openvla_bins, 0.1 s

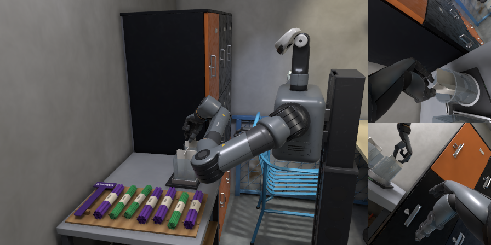R 306 108 1620, -72 54 42, -61 -79 -4, 96, tips 17 -13 122, 29 106 123, 6 107 125, -18 107 121. L 26 70 1439, -36 89 28, 22 37 -90, 16, tips 16 -31 123, 25 -63 125, 6 -63 124, -13 -40 65. Base. Camera 663, -4 -95 -30

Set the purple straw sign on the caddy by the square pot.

128 128 128 128 128 128 255 128 128 128 128 128 128 128 128 128 128 128 128 128 127 128 128 128 128 41 128 128 128 128 128 128 128 128 128 128 128 128 128 128 128
